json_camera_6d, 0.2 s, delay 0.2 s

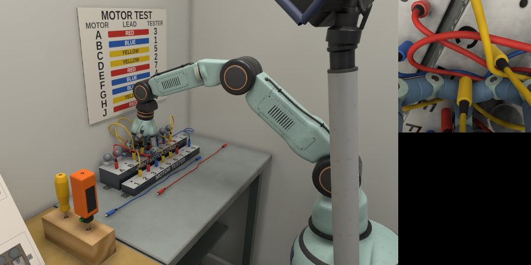R -213 78 1189, -14 89 43, -84 -33 42, 1, tips 0 -11 132, 8 6 131, -4 1 131. Base. Camera 587, 3 -93 -37
{"arm": {"position": [-0.213, 0.078, 1.189], "rotation": [-0.518, 0.307, -0.798, -0.844, -0.334, 0.420], "gripper": 0.001, "thumb": [0.000, -0.011, 0.132], "index": [0.008, 0.006, 0.131], "middle": [-0.004, 0.001, 0.131]}, "base": [0.000, 0.000, 0.000]}

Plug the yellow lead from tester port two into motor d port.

{"arm": {"position": [-0.213, 0.072, 1.185], "rotation": [-0.519, 0.297, -0.802, -0.844, -0.329, 0.424], "gripper": 0.022, "thumb": [0.000, -0.018, 0.132], "index": [0.017, 0.009, 0.133], "middle": [-0.017, 0.011, 0.133]}, "base": [0.000, 0.000, 0.000]}
